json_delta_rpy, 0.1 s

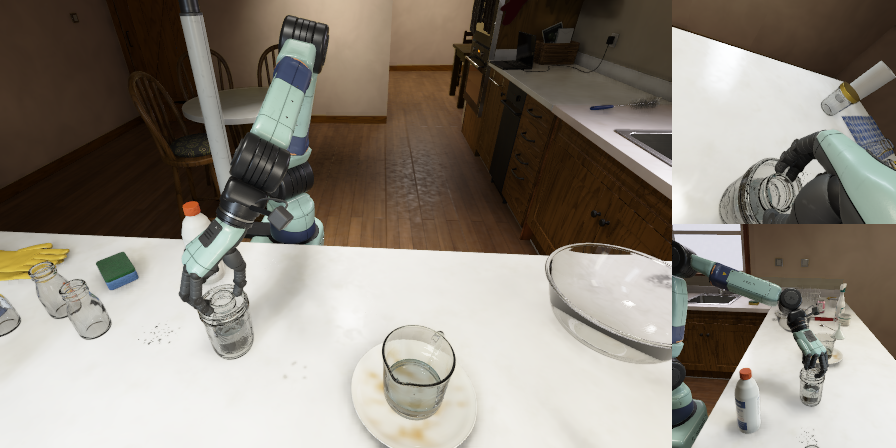R 35 -521 124, -1 2 -100, -71 -71 -1, 38, tips 16 20 124, 24 74 125, 6 72 124, -10 43 56, -22 42 51. Camera 291 -930 554, -12 83 -55, 99 12 -3

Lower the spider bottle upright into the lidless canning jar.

{"arm": {"position": {"x": 0.0, "y": 0.0, "z": 4.0}, "grip": 0.52, "thumb": {"thumb_x": 0.0, "thumb_y": -1.0, "thumb_z": -0.2}}}
